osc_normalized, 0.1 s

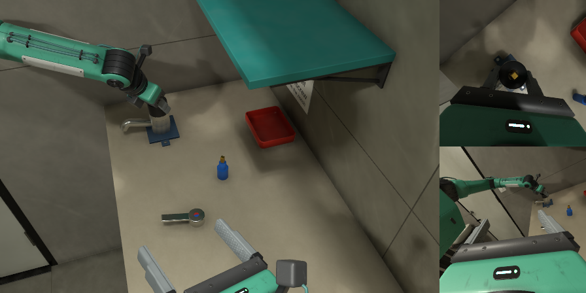R 428 -65 331, -5 100 -7, 94 2 -33, 110. L 626 488 98, 45 20 -87, 39 -92 -1, 55. Base. Camera 330 -306 773, 37 59 -72, 84 -55 -1

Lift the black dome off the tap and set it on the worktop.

[0.000, 0.000, 0.000, 0.000, 0.000, 0.000, -1.00, 0.000, 0.001, 0.000, -0.013, -0.004, 0.001, 0.17, 0.000, 0.000, 0.000]
